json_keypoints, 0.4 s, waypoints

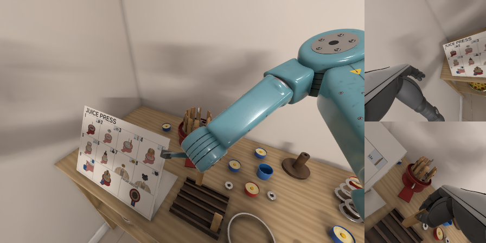R 391 -192 1019, 0 0 -100, 75 -66 0, 4, tips 15 37 124, 21 56 125, 4 56 125. L 430 387 1268, 0 0 -100, -100 0 0, 96, tips 15 12 123, 21 -106 124, 4 -106 125. Base. Head -20 37. Camera 132 -29 1429, 75 -27 -60, -34 -94 0
{"right": {"points": [390.4, -192.0, 1138.7, 381.9, -183.9, 1018.7, 399.8, -199.5, 1018.8], "thumb": [15.4, 37.2, 123.6], "index": [21.1, 55.8, 125.0], "middle": [3.8, 55.9, 125.3]}, "left": {"points": [429.2, 387.7, 1387.7, 371.6, 387.4, 1267.5, 487.6, 387.4, 1267.9], "thumb": [15.2, 12.0, 123.1], "index": [21.2, -105.7, 124.2], "middle": [4.1, -106.2, 125.3]}, "base": [0.0, 0.0, 0.000], "head": [-0.350, 0.649]}

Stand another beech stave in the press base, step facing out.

{"right": {"points": [505.6, -276.0, 1172.1, 495.5, -273.5, 1052.2, 514.7, -279.0, 1052.1], "thumb": [16.2, 45.8, 120.7], "index": [20.2, 50.1, 122.8], "middle": [4.0, 53.4, 123.9]}, "left": {"points": [429.4, 386.8, 1387.9, 371.8, 386.6, 1267.8, 487.8, 386.6, 1268.1]}, "base": [-0.1, -0.1, 0.000], "head": [-0.348, 0.649]}
